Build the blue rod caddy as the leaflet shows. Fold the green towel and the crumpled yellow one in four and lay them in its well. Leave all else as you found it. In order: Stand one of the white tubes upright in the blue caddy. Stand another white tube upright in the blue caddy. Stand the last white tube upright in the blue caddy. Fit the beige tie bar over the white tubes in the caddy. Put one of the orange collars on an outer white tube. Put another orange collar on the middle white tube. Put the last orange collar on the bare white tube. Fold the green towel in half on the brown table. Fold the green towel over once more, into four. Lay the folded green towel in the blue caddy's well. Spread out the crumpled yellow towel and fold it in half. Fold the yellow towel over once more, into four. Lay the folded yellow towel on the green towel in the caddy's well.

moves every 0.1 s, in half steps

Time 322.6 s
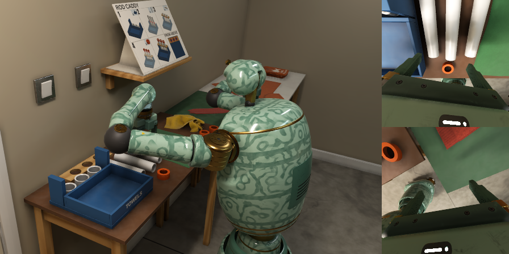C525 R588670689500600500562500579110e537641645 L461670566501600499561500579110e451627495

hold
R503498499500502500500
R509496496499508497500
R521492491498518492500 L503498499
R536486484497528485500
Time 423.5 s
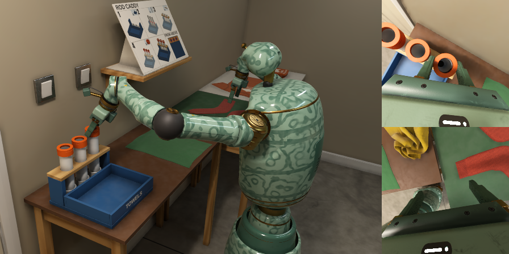C525 R565659696481598509542500591110e635644703 L415649545450586507515500599052e489607487

L503530499
L500532500
L500526500
L501520498
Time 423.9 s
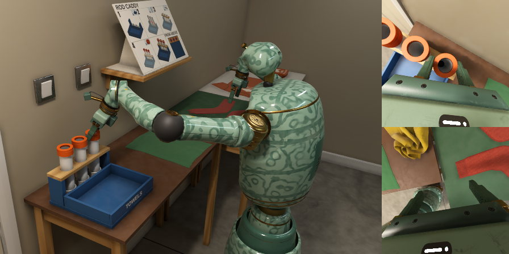C525 R565659695481598509542500591110e635644703 L415652545450586507515500599052e489609486

hold
hold
L500510500e500494500
L500502500500502496512
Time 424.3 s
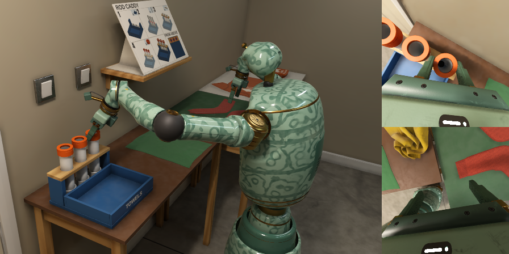C525 R565659696482598509542500591110e635644703 L415652545450586507515501599054e490608486

L500500500
hold
hold
hold
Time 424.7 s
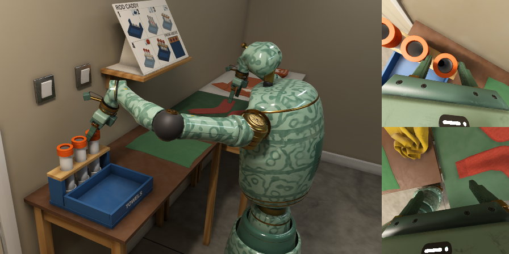C525 R565659696482598509542500591110e635644703 L415652545451587508516500599064e489608486

hold
L503486499
L510468499
L527454501
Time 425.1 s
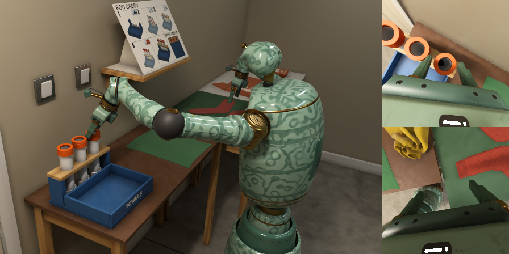C525 R565659696482598509542500591110e635644703 L416648545451587508516500599064e490607486

L547450505
L568464512
R498500499 L584486521
R485500499501494503500 L583512532498508499500
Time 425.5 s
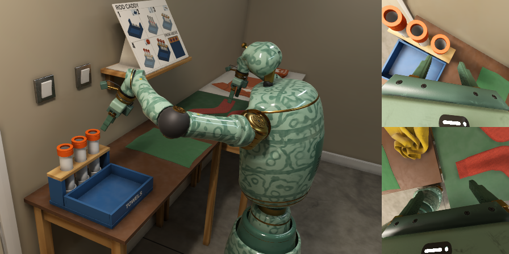C525 R564660695481598508542500591110e635644703 L431642549451587508517500599064e493603482

R467500498504486505500e484484509 L571532541496516500500
R444500494508476507500 L549548548494526499500
R427500492509470509497 L533556552492536498500
R414500490508464511500e434508516 L524562556492544498500
